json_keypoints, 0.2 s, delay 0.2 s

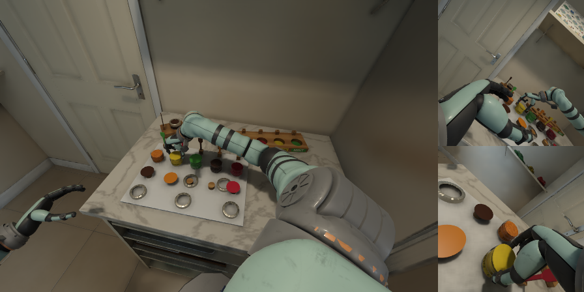R 541 -334 59, 0 0 -100, 94 34 0, 34, tips 13 5 105, 12 67 106, 5 37 59. L 511 2 150, -50 -86 -3, -86 50 0, 68, tips 13 1 104, 18 -80 105, 4 -80 105. Base. Head -48 41. Camera 74 -64 588, 48 -56 -68, -74 -67 3
{"right": {"points": [540.8, -334.2, 179.4, 515.1, -343.0, 59.4, 566.3, -324.8, 59.4], "thumb": [12.6, 5.0, 104.7], "index": [12.3, 67.2, 105.6], "middle": [4.9, 37.0, 59.2]}, "left": {"points": [571.3, 106.0, 153.7, 473.1, 24.3, 149.8, 549.1, -19.8, 149.6], "thumb": [12.7, 0.7, 104.4], "index": [17.7, -79.6, 105.1], "middle": [3.5, -80.0, 105.2]}, "base": [0.0, 0.0, 0.000], "head": [-0.835, 0.714]}

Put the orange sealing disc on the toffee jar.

{"right": {"points": [529.8, -319.8, 201.7, 499.5, -330.3, 81.7, 559.9, -308.7, 81.7], "thumb": [12.5, -2.0, 104.7], "index": [12.3, 77.4, 105.6], "middle": [4.9, 36.9, 60.0]}, "left": {"points": [571.4, 105.9, 153.8, 473.0, 24.3, 149.7, 549.3, -20.0, 149.7], "thumb": [12.9, 0.5, 104.5], "index": [17.7, -79.8, 105.1], "middle": [3.5, -80.2, 105.2]}, "base": [0.0, -0.1, 0.000]}
